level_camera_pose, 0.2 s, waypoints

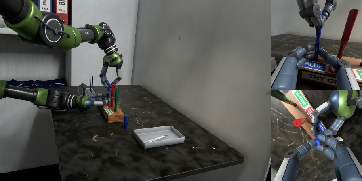R -96 278 985, -7 100 -2, -99 -7 13, 0, tips 0 -7 144, 12 10 147, -12 3 144. L -103 348 977, 83 -1 56, 56 1 -83, 4, tips 0 11 145, 12 -10 146, -12 -10 146. Base. Camera 1161, 3 29 96, 100 -9 0
R476569496493600498401493513000t500500500i500500500m500500500 L474587494583499556556501417004t500500500i500500500m500500500 B500500500

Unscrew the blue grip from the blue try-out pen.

R476570496493600496401493493000t500508497i500490496m500499499 L474588494583500556556500417000t500486494i500512495m500511495
